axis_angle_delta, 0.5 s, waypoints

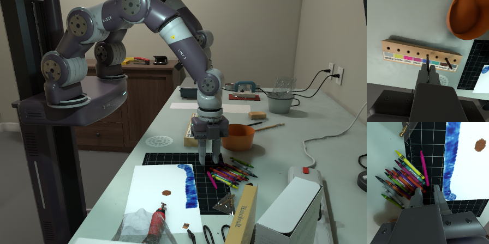R 506 -264 53, 0 0 -100, -95 -32 0, 29. L 461 43 138, 0 0 -100, 0 -100 0, 7. Base. Camera 539 -1031 442, -13 93 -34, 99 13 -1

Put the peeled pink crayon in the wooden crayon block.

right position: 2.0 -5.7 -1.9; rotation: -0.82 -0.57 -0.09 0.3; gripper: 1.6
left position: 0.0 0.0 0.0; gripper: 0.7
base: 0.0 0.0 0.0
